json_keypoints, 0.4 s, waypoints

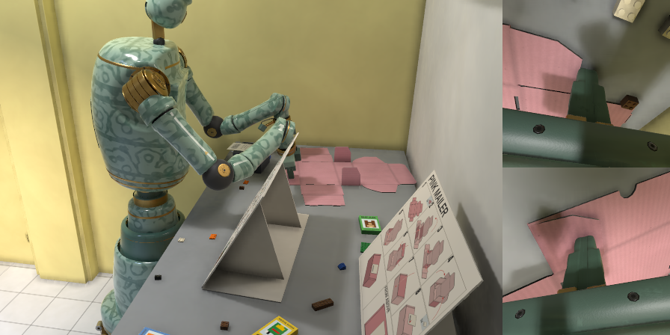R 515 -36 822, 18 36 -91, 1 93 37, 0. L 525 207 814, 20 4 -98, 4 100 5, 0. Base. Camera 369 -1537 1495, 0 92 -39, 100 -1 -1
{"right": {"points": [493.3, -79.2, 932.0, 514.7, -45.0, 818.5, 514.8, -26.4, 825.9]}, "left": {"points": [501.2, 201.7, 931.5, 525.4, 216.9, 814.5, 524.7, 197.0, 813.5]}, "base": [0.0, 0.0, 0.000]}

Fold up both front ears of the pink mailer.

{"right": {"points": [493.6, -79.1, 927.0, 514.4, -45.3, 813.3, 514.5, -26.3, 820.8]}, "left": {"points": [503.9, 217.8, 936.5, 527.1, 213.1, 818.4, 525.6, 192.9, 820.7]}}
